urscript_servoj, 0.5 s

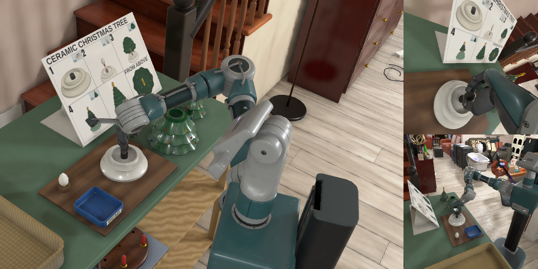R joints 126 71 -127 123 64 -98 113, 452 -352 92, -1 0 -100, 42 -91 0, 19, tips 17 26 124, 23 59 124, 6 61 125, -10 40 62, -21 39 56. Torso joints 563. Camera 84 654 1075, 10 -75 -65, -97 -23 11
servoj([2.2069, 1.2420, -2.2129, 2.1545, 1.1244, -1.7106, 1.9699])
rq_move(205)
set_thumb([0.017, 0.026, 0.124])
set_index([0.023, 0.059, 0.124])
set_middle([0.006, 0.061, 0.125])
set_ring([-0.010, 0.040, 0.062])
set_little([-0.021, 0.039, 0.056])
set_torso([0.563])

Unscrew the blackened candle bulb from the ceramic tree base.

servoj([2.2232, 1.6277, -2.1146, 2.1715, 1.2037, -1.1712, 0.6653])
rq_move(243)
set_thumb([0.014, 0.040, 0.120])
set_index([0.022, 0.055, 0.123])
set_middle([0.006, 0.054, 0.122])
set_ring([-0.010, 0.040, 0.058])
set_little([-0.021, 0.040, 0.052])
